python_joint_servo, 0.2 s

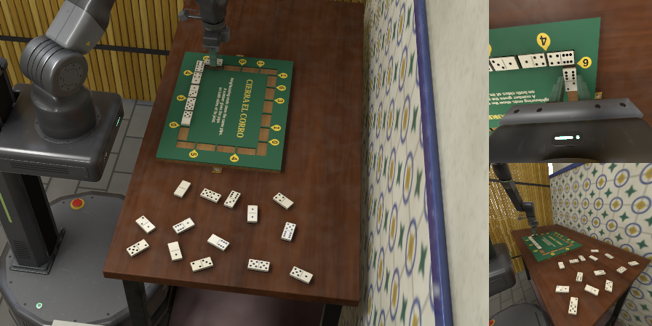R joints -58 55 89 0 36 -122, 377 385 44, 0 0 -100, -1 100 0, 23. Torso joints 480. Base. Camera 658 -1175 1373, -8 66 -75, 99 13 1
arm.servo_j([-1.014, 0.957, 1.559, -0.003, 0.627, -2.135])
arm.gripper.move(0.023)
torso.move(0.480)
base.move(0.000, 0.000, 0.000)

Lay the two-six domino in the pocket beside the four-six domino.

arm.servo_j([-1.016, 0.971, 1.558, -0.003, 0.614, -2.134])
arm.gripper.move(0.015)
